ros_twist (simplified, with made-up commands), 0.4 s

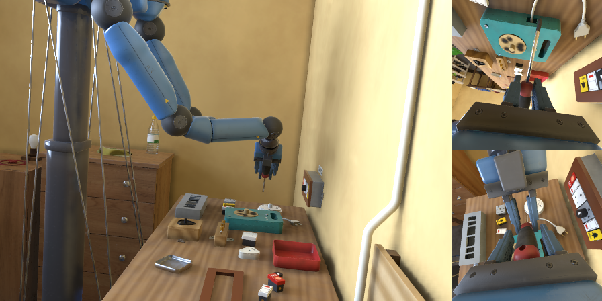R 560 151 203, -1 66 -75, 100 0 -1, 56. L 561 177 180, 0 -71 -71, 100 0 0, 26. Base. Camera 532 -1525 489, -7 99 -14, 99 9 9

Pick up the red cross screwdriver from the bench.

right_twist: {linear: {x: 0.001, y: 0.000, z: 0.000}, angular: {x: 0.00, y: 0.00, z: 0.00}}
right_gripper: {position: 0.016}
left_twist: {linear: {x: 0.000, y: 0.000, z: 0.000}, angular: {x: 0.00, y: 0.00, z: 0.00}}
left_gripper: {position: 0.001}
cmd_vel: {linear: {x: 0.000, y: 0.000}, angular: {z: 0.000}}
